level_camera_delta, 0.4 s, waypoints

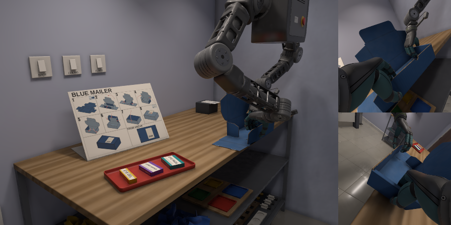R 478 386 1364, 7 99 8, -63 10 -77, 6, tips 14 38 124, 17 59 125, 4 59 124, -12 58 121. L 395 359 1135, -2 92 40, 37 38 -85, 44, tips 15 -18 124, 21 -76 125, 4 -76 125, -12 -77 122. Base. Camera 1194, -1 23 97, 100 2 0

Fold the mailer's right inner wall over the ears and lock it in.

R500501500500500500552t501467499i499528500m500526501r500526501 L477496477500500500501t500500500i500500500m500500500r500500500 B500500500
